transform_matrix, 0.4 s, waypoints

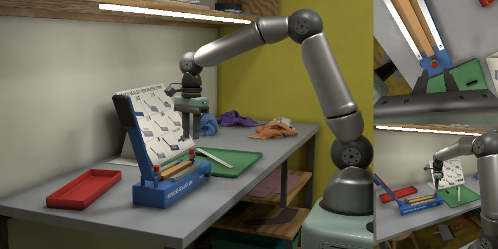R 528 28 154, 0 0 -100, 94 -34 0, 33. Camera -116 1472 452, 41 -90 -17, -91 -42 1
matrix: 0.343 0.940 -0.002 0.528 0.940 -0.343 -0.001 0.028 -0.002 -0.002 -1.000 0.154; gripper: 0.033

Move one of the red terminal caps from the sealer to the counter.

matrix: 0.002 1.000 0.001 0.525 1.000 -0.002 -0.003 0.031 -0.003 0.001 -1.000 0.143
